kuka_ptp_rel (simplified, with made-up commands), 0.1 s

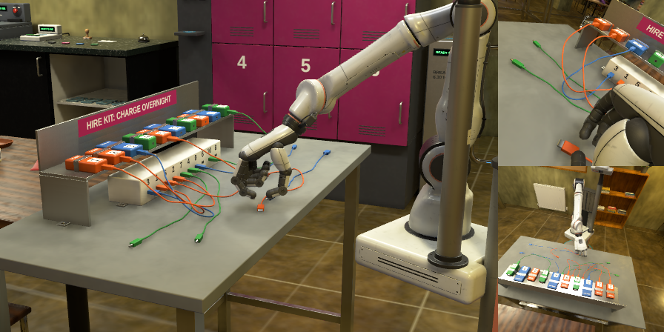R joints -33 -12 138 32 27 -46, 377 317 844, -12 13 -98, 72 69 0, 10, tips 24 44 155, 25 89 157, 9 62 106, -14 57 94, -30 56 85. Torso joints 360. Base. Camera -797 1453 1401, 70 -66 -28, -68 -73 0

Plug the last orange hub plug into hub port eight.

PTP_REL {A1 -0.27, A2 0.63, A3 0.56, A4 2.34, A5 -1.32, A6 -1.85}
GRIP(10.2)
